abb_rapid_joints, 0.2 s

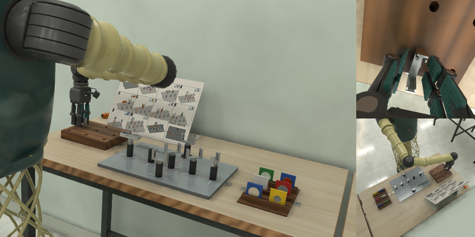R joints 74 -1 85 78 75 83 -13, 681 285 54, 0 0 -100, -100 -7 0, 36. Torso joints 822. Base. Camera -590 -910 590, 84 47 -28, 51 -86 9
MoveAbsJ [74.3,-0.8,85.3,78.4,75.4,82.8,-13.5], vmax, fine, tool0;
g_MoveTo 35.8;
Set_torso [821.9];
Set_base [0.0,0.0,0.0];

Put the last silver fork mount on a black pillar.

MoveAbsJ [74.3,-0.7,85.3,78.5,75.4,82.8,-13.4], vmax, fine, tool0;
